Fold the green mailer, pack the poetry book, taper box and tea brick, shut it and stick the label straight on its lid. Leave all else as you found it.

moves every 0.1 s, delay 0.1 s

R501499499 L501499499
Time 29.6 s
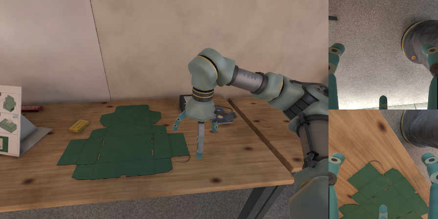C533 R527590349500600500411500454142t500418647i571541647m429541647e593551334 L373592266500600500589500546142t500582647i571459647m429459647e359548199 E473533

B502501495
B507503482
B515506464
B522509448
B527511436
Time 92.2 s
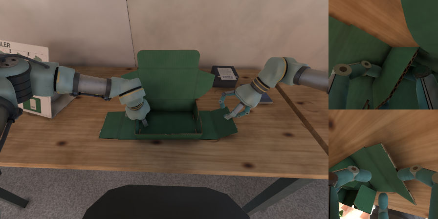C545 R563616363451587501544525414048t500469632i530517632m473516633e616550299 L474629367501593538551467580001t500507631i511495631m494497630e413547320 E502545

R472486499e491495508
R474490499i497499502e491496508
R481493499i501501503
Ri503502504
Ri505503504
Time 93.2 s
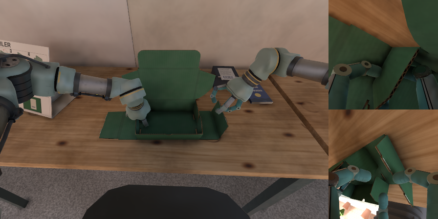C545 R553609363450587500544525414043t500469632i523513631m473516633e613546301 L474629367501593538551467580001t500507631i511495631m494497630e413547321 E502545

R543519489i507505504
R540530486i503503501
R523537484500500498500i499499498
R505539481500500495500i497498498
R483529481500500490500
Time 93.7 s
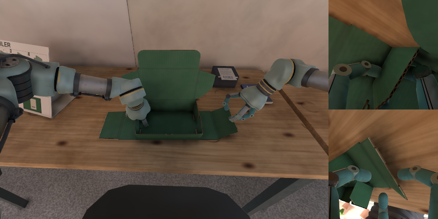C545 R568618359450587500544525414049t500469632i530518634m473516633e620551295 L474629367501593538551467580001t500507631i511495631m494497630e413547320 E502545

R470518483500500487500
R462507487500500486500i499499499
R464503490500500488500
R474501494500500492500e483490516
R487499497e491494508
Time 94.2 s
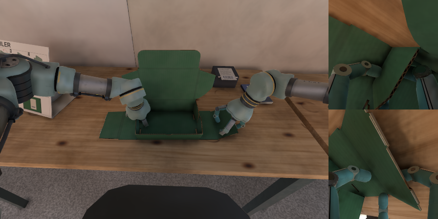C545 R557627352466594500548517414047t500469632i527516633m473516633e617550298 L474629367501593538551467580001t500507631i511495631m494497630e413547321 E502545

R494492500500500502500e498497502
R494484499500500507500e504498496
R489475500500500509500e504496496
R485470500500500508500
R480467500
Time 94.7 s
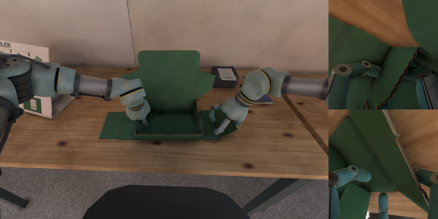C545 R553623351463593500547519414047t500469632i528516633m473516633e616547299 L474629367501593538551467580001t500507631i511495631m494497630e413547320 E502545

R476467500500500500500
R471469500500500497500
R467472500500500494500
R463477500500500492500i496498499
R460482500500500491500
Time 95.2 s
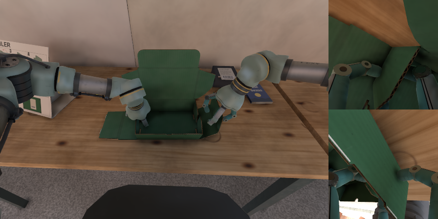C545 R543610351462593500547519414048t500469632i529517633m473516633e612540301 L474629367501593538551467580001t500507631i511495632m494497630e413547320 E502545

R458487500500500490500
R459492500499500491500i497498500
R470496500
R485498499
R509494497500500506500
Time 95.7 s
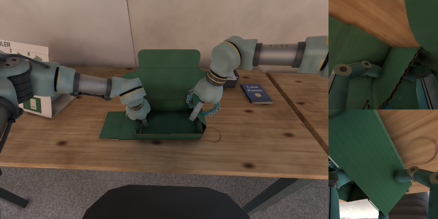C545 R527604351475597500549512414046t500469632i527516632m473516633e597532310 L474629367502593537550467580001t500507631i511495632m494497630e414547320 E502545

R527489494500500514500
R542485491500500521500
R548485489500499523500
R553487487500498523500
R556490485499496521500i501501500
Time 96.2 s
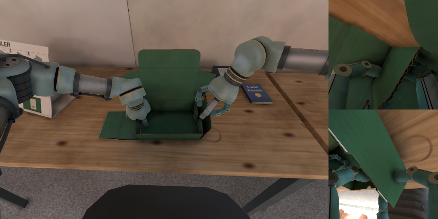C545 R537600348457590499546521414045t500469632i526515632m473516633e613537300 L474629367502593537550467580001t500507631i511495632m494497630e413547320 E502545

R560494483499494519500
R560499482499492518500i502501500
R548516483499493514500e522521471
R532536487499495510500e512522483
R512554491e502525497
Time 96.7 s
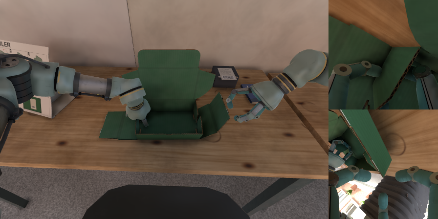C545 R561598341433574494545534417046t500469632i527516632m473516633e631548282 L474629367502593537550467580001t500507631i511495632m494497630e413547320 E502545

R501560495e497526505
R496545497
hold
R498506500
hold
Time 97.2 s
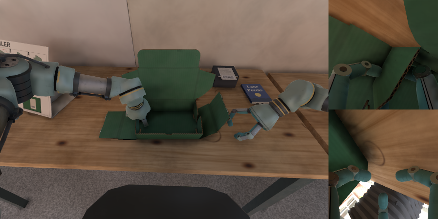C545 R564618338430571491545535418047t500469632i527516632m473516633e631556281 L474629367502593537550467580001t500507631i511495632m494497630e413547320 E502545

R499499500
hold
hold
hold
R499498500
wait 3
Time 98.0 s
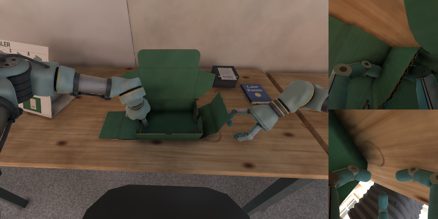C545 R564618339430571492545535418047t500469632i527516632m473516633e631556281 L474629367502593537550467580001t500507631i511495632m494497630e413547320 E502545

R494490495501500501500t500498502i503502504m496502503
R487481490502499501500t500494509i510506514m489506514
R475475489502499502500t500486514i511506513m489506513
R466477492503499502500t500488511i508505508m492505508
R461482496505500502500
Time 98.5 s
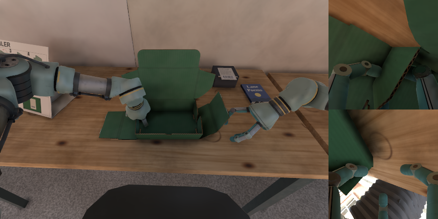C545 R559612336429570493545537419070t500459644i538522645m462522646e632555279 L474629367502593537550467580001t500507631i511495632m494497630e413547320 E502545

R460486498509501502500t500495502
R462493499513502502500t500499498
R465498499517502502500t500499498
R470503501520500503500
R476507502522498503500
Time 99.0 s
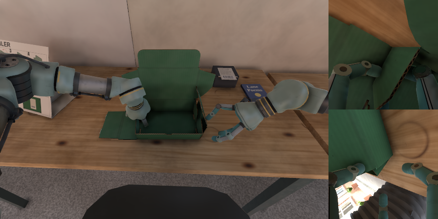C545 R543608335427568506543552426075t500455645i540523646m461523646e632555280 L474629367502593537550467580001t500507631i511495632m494497630e413547320 E502545

R480512504523498503500
R484514503523498502500e501511497
R488511502516499502500t500499501e500508499
Rt500499501e499503501
hold
